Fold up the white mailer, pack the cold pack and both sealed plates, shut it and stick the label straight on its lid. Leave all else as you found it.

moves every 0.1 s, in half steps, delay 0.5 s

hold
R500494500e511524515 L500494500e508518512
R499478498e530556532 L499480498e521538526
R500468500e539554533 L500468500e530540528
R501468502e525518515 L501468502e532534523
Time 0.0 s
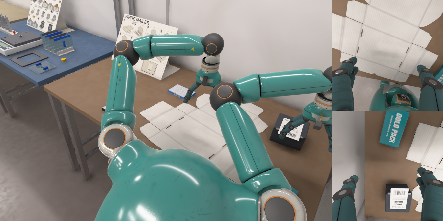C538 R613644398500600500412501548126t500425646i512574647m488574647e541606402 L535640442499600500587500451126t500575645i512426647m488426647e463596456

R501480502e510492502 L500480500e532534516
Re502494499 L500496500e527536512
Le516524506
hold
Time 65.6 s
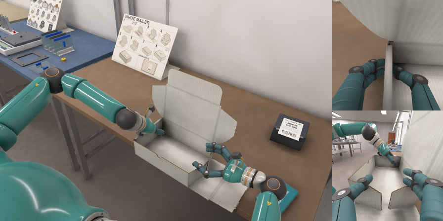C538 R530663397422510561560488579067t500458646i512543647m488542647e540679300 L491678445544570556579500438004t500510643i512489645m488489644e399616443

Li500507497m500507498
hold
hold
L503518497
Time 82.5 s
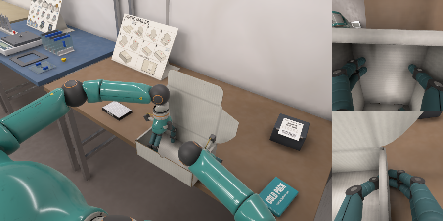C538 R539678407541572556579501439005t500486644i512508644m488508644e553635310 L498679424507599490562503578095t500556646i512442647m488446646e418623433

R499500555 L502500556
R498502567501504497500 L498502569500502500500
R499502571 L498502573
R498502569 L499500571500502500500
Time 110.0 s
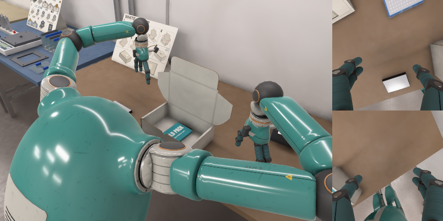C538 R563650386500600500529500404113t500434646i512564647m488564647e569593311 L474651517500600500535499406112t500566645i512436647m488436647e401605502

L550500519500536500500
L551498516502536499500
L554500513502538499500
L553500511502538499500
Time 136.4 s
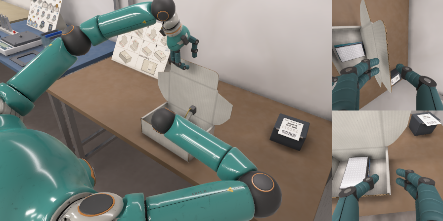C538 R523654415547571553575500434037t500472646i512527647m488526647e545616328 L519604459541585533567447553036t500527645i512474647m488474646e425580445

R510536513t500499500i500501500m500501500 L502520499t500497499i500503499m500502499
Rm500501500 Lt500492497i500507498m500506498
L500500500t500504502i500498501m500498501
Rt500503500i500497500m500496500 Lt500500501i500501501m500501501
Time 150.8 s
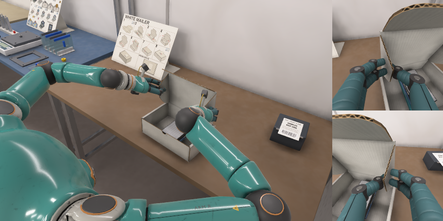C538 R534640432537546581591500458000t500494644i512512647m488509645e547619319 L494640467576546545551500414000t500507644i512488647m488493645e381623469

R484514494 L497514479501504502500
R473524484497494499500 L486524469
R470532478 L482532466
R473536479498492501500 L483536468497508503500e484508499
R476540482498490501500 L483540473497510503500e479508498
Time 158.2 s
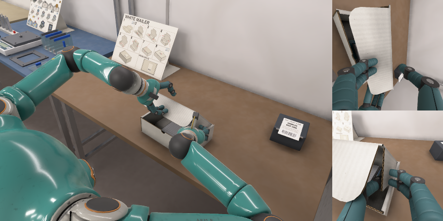C538 R525654422530547583594500466001t500492645i512511646m488508644e547625310 L499633434558567546553426541047t500534646i512471646m488468647e413604460

Rt500487499i500504500 Li500492501m500501500
Rt500492499 Lm500501500
R499500498m500502501 Li500491501
R489502485
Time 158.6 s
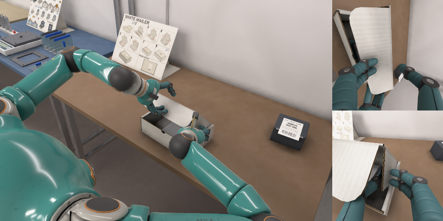C538 R525654422529547583594500467011t500486645i512516646m488513644e547625310 L499633434558567546553426541048t500534646i512471646m488467647e413604460

R479504468t500500501 Li500491501
R475506461t500503501e499494478 Li500492501
R481506458498502501500t500497501i500509501m500509500e500488476
R515498447493504503500t500488500i500517500m500517500
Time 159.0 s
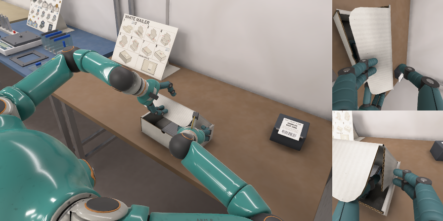C538 R525654422529547583594500467029t500474644i512520646m488519646e547625309 L499633434558567546553426541048t500534646i512470646m488468647e413604460

R558490439485508507500t500479500i500524500m500524500 Li500495501
R581484450482510508500t500480500i500521500m500521500 Li500496501
R583484475478512510500t500487500i500514500
R580486521473514512500 Li500498501
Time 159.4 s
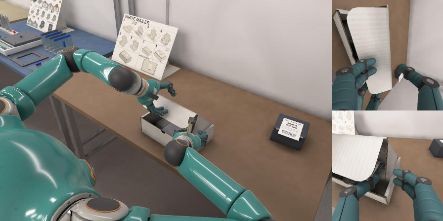C538 R521655414530547583594500466030t500474645i512521646m488521647e547624305 L499633434558567546553426541050t500534646i512466647m488468647e413604460

R572490562470514516500e514494588
R565494585471512518500e513500615 Li500499501
R562494588470512516500m500501500 Li500499500
R555496587470514516500 Li500499500
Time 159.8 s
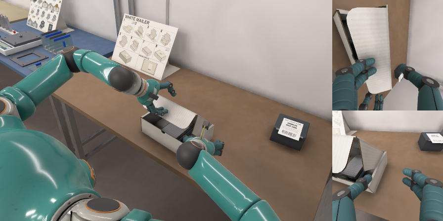C538 R536652404532559574591501460075t500453646i512545647m488545647e545612292 L499633434558567546553426541050t500534646i512465647m488468647e413604460

R544498588472514515500 Li500501500
R510506590474510514500
R473514591475506513500 Li500501500
R447522586478506510500 Li500501500
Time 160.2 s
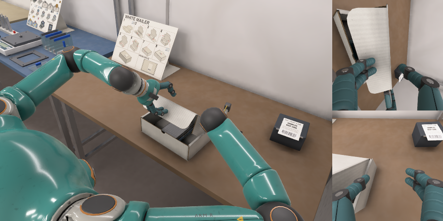C538 R551651420531577556587501451079t500451646i512548647m488547647e547611314 L499633434558567546553426541050t500534646i512465647m488468647e413604460

R435524580480504509500 Li500501500
R433532575482504508500
R436542567484504507500 Li500501500
R451556542489502505500
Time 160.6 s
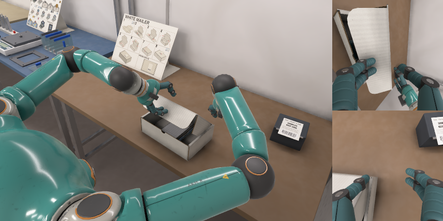C538 R553652439524590536583500445080t500451646i512548647m488548647e540611344 L499633434558567546553426542050t500534646i512466647m488468647e413604460

R469558519
R488540503
hold
Li500499500
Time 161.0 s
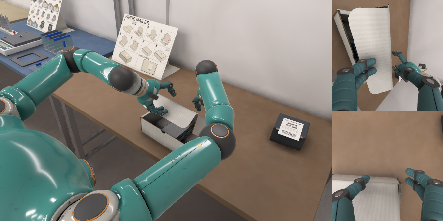C538 R538659454518596522582498442080t500451646i512548647m488548647e524612367 L499633434558567546553426542049t500534646i512467647m488468647e413604460

hold
R499510498 L502504504
Rm500499500 L505512511
L507522521
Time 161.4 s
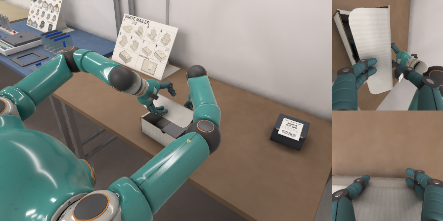C538 R534667457518596521582498442080t500451645i512548647m488548647e522615370 L499633434558567546553426541048t500534646i512468647m488468647e413604460

Rt500499500 L507528525i500498501
Rm500499500 L506532524i500497501
L506536517e492516506
L505540511i500496501e495518504
Rt500498500 L504540505500500500500e499518503
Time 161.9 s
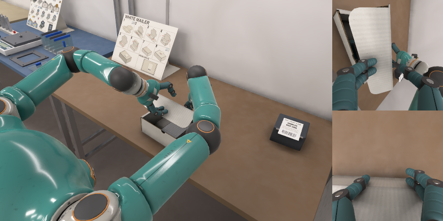C538 R534667457518596521582498442080t500451645i512548647m488549647e522615370 L500635435558567546553426541048t500534646i512469646m488468647e412606461

L503540503499500503500
L501540502497500503500i500499501
Rm500498500 L500542500494500507500t500498499
L500542500490500511500
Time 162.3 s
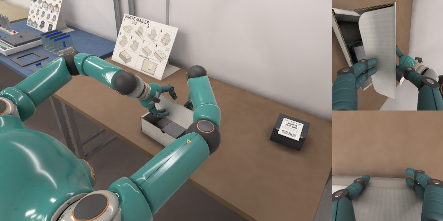C538 R534667457517596521582498442080t500451645i512548647m488548646e522615370 L501641439558567546553426542049t500534646i512468646m488468647e411609462

L501540502488500517500t500497500i500501500m500502500
L501530502486498517500t500499500m500501500
L498516501486496517500t500500501
Rm500499501 L496510502486496517500t500499500i500501500
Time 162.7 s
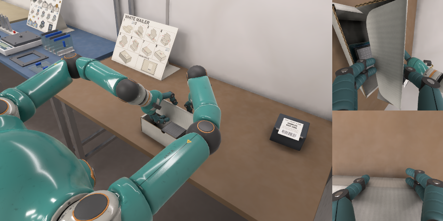C538 R534667457517596521582498442080t500451645i512548647m488548646e522615370 L501649439556569545554428543052t500536646i512465647m488468647e411613462

L495508502486496517500t500496500i500502500m500502500
L493508499484498518500t500497500i500501500m500501500
L491506495483498521500t500499500i500499500m500500499
L491506495483500521500t500500499m500499500
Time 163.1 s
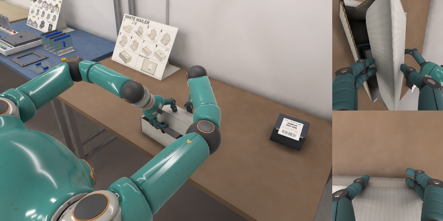C538 R534667457517596521582498442080t500451645i512548647m488548646e522615370 L501655438548579539561439550054t500537646i512464647m488468647e413614461

R499506498499500498500m500499500 L490504493483500521500t500499500i500499500
L490508493486500517500t500499500i500499500m500499500
R500506500 L490512492489500514500t500501500i500498500m500497500
Rt500500501m500500499 L490514492491500513500
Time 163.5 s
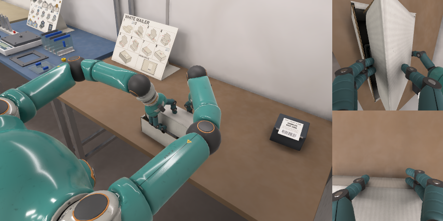C538 R534667457517596521582498442080t500451645i512548647m488548647e522615370 L499656437537588530567452557057t500539646i512463647m488466647e415614460

L490512492491500513500t500501500i500496500m500493500
Rm500501500 L491514491m500494500
Rt500501500 L492518493
L492520493497500503500t500497500
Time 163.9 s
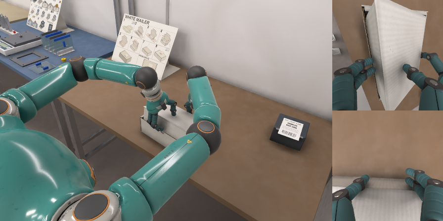C538 R534667457518596521581498442081t500450645i512548647m488547647e522616370 L497657436525594521572467561063t500543646i512461647m488465647e417613459

L493520494t500496500
L495526494t500495500
L496530495t500494500
L497522497t500493500
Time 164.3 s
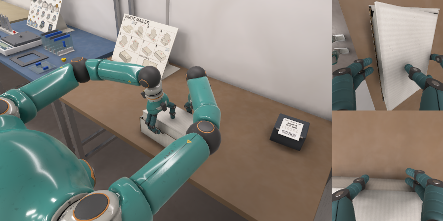C538 R534668457518596521581497442081t500450646i512548647m488548647e522616370 L496660434520597517574474563073t500548646i512457647m488459647e418615459

hold
Lt500494500
hold
R500496500t500503500i500497500m500497500 L497502499t500493500i500503500m500503500
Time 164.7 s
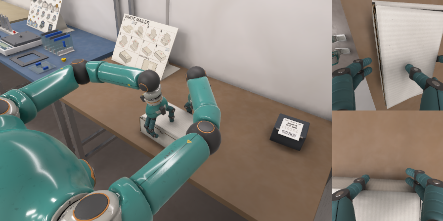C538 R534668457518596521582497442080t500451646i512548647m488548647e522616370 L495664433519597516574476563074t500548645i512457647m488458647e417617459

R500458500t500511500i500488500m500489500 L496466502t500487500i500511499m500511500
R502416499t500511500m500489500 L494424507i500511499m500512500
R512412492500494496500t500509500i500488500m500488500 L490422518501512502500t500488500i500512500m500512500
R525434482498486490500t500509500i500488500m500488500 L484452532501526506500t500495500i500503500m500503500
R541464475497478484500t500511500i500488500m500488500 L480476542500536509500t500495499i500504499m500504499
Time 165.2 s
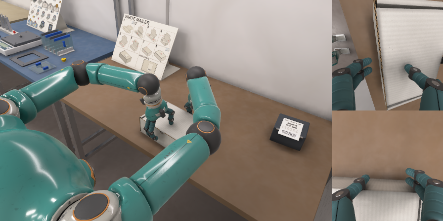C538 R534668457518596521582497442080t500451646i512548647m488548647e522616370 L495665433519597516574475563072t500546645i512457647m488458647e417617459

R551486472496472477500t500512500i500489500m500488500 L478482549502538510500t500498500i500503500m500503500
R556502468496470476500t500506500i500495500m500494500 L477488550502538510500t500495500i500505500m500506500
R557502465498470477500t500503500i500499500m500499500 L477488550502538510500m500504500
R557502465498470477500t500506498i500496499m500496499 L474490549501538508500i500502500
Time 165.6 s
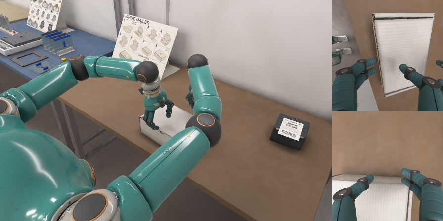C538 R536652456520596521583495445057t500462646i512535647m488536647e522607369 L493653436518597515578476558046t500532646i512469647m488470647e415610460

R559504465496470477500t500503500i500498500m500498500 L475488551501538508500t500491498i500507499m500507498
R557504465496470477500t500505498i500497499m500496499 L477488550500536511500t500498500i500501500m500502500
R559504465496470476500t500500501i500500501m500499500 L475488551500536511500t500501500i500501500m500499500
R559504465496470476500i500501500m500501500 L476490548502538510500t500504501m500497501
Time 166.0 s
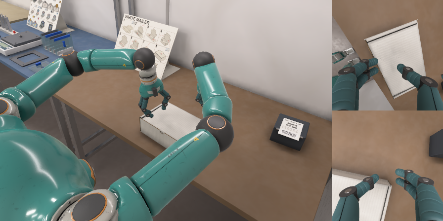C538 R547649449531592524591480463035t500473646i512524647m488525647e530606360 L488649446515598511592482534038t500528645i512473647m488474647e408609463

R557504465498470477500t500499500m500501500 L475490551502538510500
R557504465498470477500 L475488551502538510500
R559504465496470477500 L477488550501538508500
R559502466496470477500 L476488548501538508500
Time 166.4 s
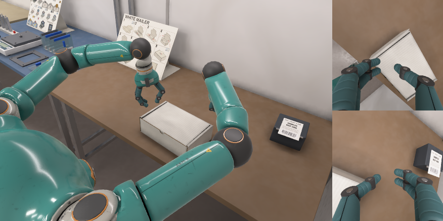C538 R560650442540586531592463485028t500477645i512522646m488522646e538606348 L482646457511599508599488506028t500522645i512477646m488478646e403607465

R559504465498470477500 L477490546501536508500e489480500
R559504465498470477500 L485494531501524506500e493480499
R559504465498470477500
R560504464497470475500 L501500502
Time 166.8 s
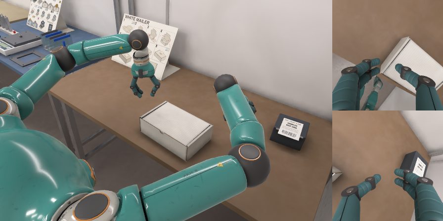C538 R573650435547579539584446506029t500477645i512523646m488523646e543607336 L477644468506600507597495478032t500526645i512476646m488476647e400606465

R560502464497470475500
R559502465496470477500
R559502465496470477500 L499500498
R560504464496470477500
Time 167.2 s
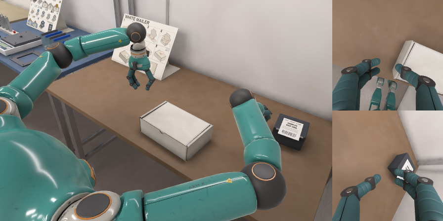C538 R586651428551571549570433525029t500476645i512523646m488523646e546608324 L473642476503600506591500458033t500526645i512476646m488475647e398603465

R558504467496470477500
R537502479500480485500
R514502492
hold
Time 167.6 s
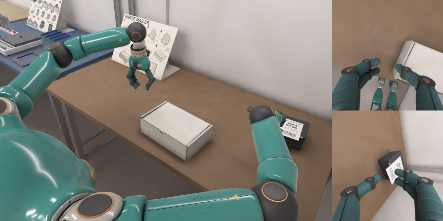C538 R599651420551563559550423540029t500476645i512523646m488523646e547609314 L473642476503600506591500458033t500526645i512476646m488475647e398603465

hold
hold
R503530512506498495500t500501500i500498500m500499500
R508558523513498490500t500502500m500498500
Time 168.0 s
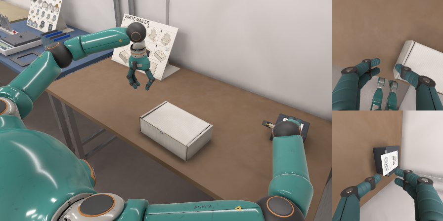C538 R609651415548557567531418548029t500476645i512523646m488523646e547611309 L473642476503600506591500458033t500526645i512476646m488475647e398603465

R515564533516498491500t500501500m500499500
R523544540516498491500t500503499i500498499m500497499
R523528536512498492500t500500501i500500501m500500501
R518514529508498494500i500500501
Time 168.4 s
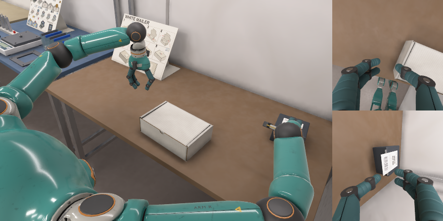C538 R609652415548556567531417547029t500476645i512523646m488523646e547612310 L473642476503600506591500458033t500526645i512476646m488475647e398602465

R511504515505500496500t500499501m500501501
hold
R502500499
Rt500505500i500494500m500495500
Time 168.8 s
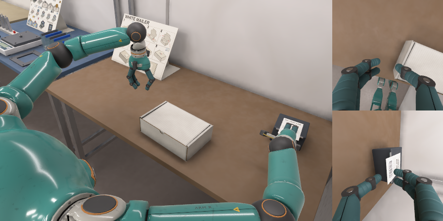C538 R612663423550546574524411539025t500479645i512521646m488521646e547622317 L473642476503600506591500458033t500526645i512476646m488475647e398603465

Rt500506500m500494500
Ri500493500m500494500
Rt500506499i500493499m500494499
Rt500506500i500493500m500494500
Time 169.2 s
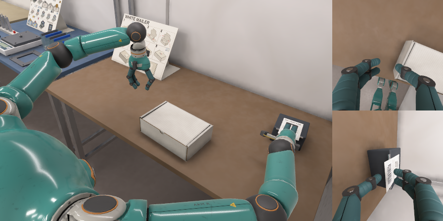C538 R614664426551542575522409536027t500478646i512521647m488522647e547623319 L473642476503600506591500458033t500526645i512476646m488475647e398603465

Ri500494500m500494500
Rt500505500i500494500m500495500
Rt500505500i500494500m500494500
Rt500505500m500494500
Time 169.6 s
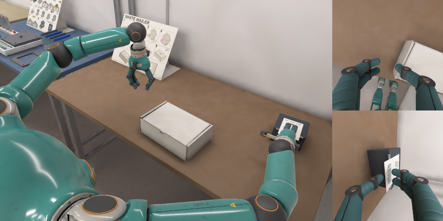C538 R614664426551542575522409536015t500483646i512515647m488516647e547623319 L473642476503600506591500458033t500526645i512476646m488475647e398603465

Rt500501500i500498499m500499500
Rt500505497i500495497m500497498
Rt500509495i500492495m500494496
Rt500511494i500490495m500492496
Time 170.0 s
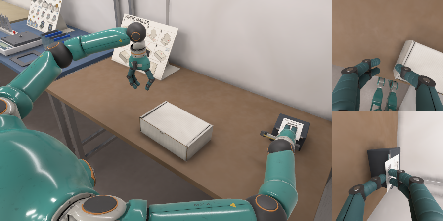C538 R614664426551542575522409536002t500490646i512508647m488510647e547623319 L473642476503600506591500458033t500526645i512476646m488475647e398603465

Rt500510495
hold
R499500498
R496488495
